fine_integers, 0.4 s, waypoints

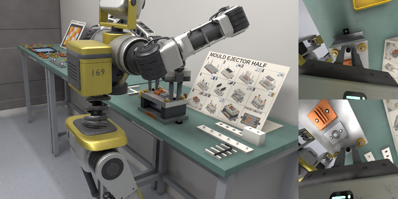R 306 -13 107, 0 0 -100, 96 -28 0, 21. L 296 142 107, 0 0 -100, 93 -38 0, 21. Base. Camera -422 -959 488, 51 80 -32, 85 -52 4
30619,-1265,10707,25080,18899,19,2111,29574,14174,10686,26037,17501,8,2103,0,0,0

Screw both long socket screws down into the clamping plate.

30619,-1288,10665,27807,14600,15,711,29624,14216,10712,28529,13081,-8,703,-12,18,-8
